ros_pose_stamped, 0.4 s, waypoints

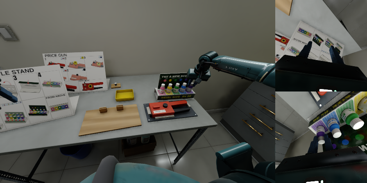R 520 -516 968, 28 -18 -94, 52 86 -1, 21. L 456 385 1091, 32 12 -94, -36 93 0, 60. Base. Head -15 38. Camera 112 -22 1320, 76 -21 -62, -26 -97 0
right_pose: {position: {x: 0.5203, y: -0.5161, z: 0.9677}, orientation: {x: 0.264, y: 0.949, z: -0.049, w: 0.164}}
right_gripper: {position: 0.0214}
left_pose: {position: {x: 0.4557, y: 0.3847, z: 1.0910}, orientation: {x: -0.180, y: 0.968, z: 0.030, w: 0.170}}
left_gripper: {position: 0.0597}
base: {forward: 0.0000, left: 0.0000, turn_left: 0.000}
head: {pan: -0.265, tilt: 0.670}

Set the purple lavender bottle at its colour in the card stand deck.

right_pose: {position: {x: 0.5213, y: -0.5164, z: 0.9677}, orientation: {x: 0.264, y: 0.949, z: -0.049, w: 0.163}}
right_gripper: {position: 0.0364}
base: {forward: 0.0001, left: -0.0002, turn_left: 0.000}
